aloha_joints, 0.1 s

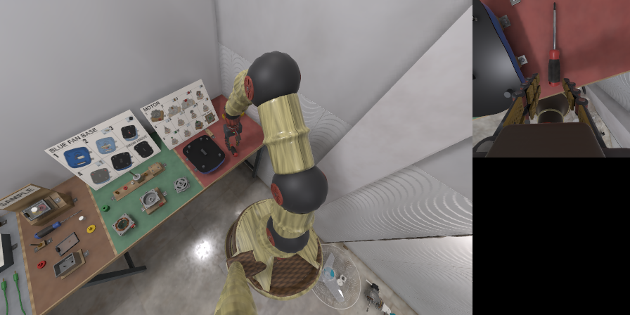R joints -1 19 27 100 1 34 -5, 566 12 904, 0 1 -100, 8 -100 -1, 46. Torso joints 230. Camera 41 169 1705, 47 -16 -87, -32 -95 0
[-0.017, 0.328, 0.464, 1.744, 0.018, 0.596, -0.081, 0.35, 0.230]

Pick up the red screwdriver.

[-0.005, 0.353, 0.481, 1.738, 0.001, 0.560, -0.065, 0.35, 0.230]
